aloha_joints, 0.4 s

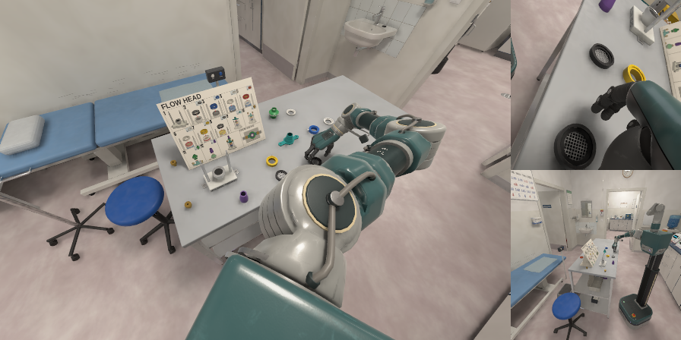R joints 107 125 -130 54 131 -81 -123, 40 -650 895, 0 0 -100, 72 69 0, 75, tips 15 2 125, 24 92 126, 6 92 125, -10 40 66, -21 39 60. Torso joints 800. Base. Head -64 55. Camera 80 -72 1510, 25 -51 -82, -90 -44 0
[1.874, 2.179, -2.268, 0.947, 2.290, -1.422, -2.153, 0.78, 0.015, 0.002, 0.125, 0.024, 0.092, 0.126, 0.006, 0.092, 0.125, -0.010, 0.040, 0.066, -0.021, 0.039, 0.060, 0.800, 0.000, 0.000, 0.000, -1.121, 0.959]

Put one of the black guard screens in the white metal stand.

[1.935, 2.191, -2.287, 0.930, 2.244, -1.427, -2.153, 0.79, 0.015, 0.001, 0.124, 0.024, 0.092, 0.126, 0.006, 0.092, 0.126, -0.010, 0.040, 0.067, -0.021, 0.039, 0.060, 0.800, 0.000, 0.000, 0.000, -1.118, 0.960]
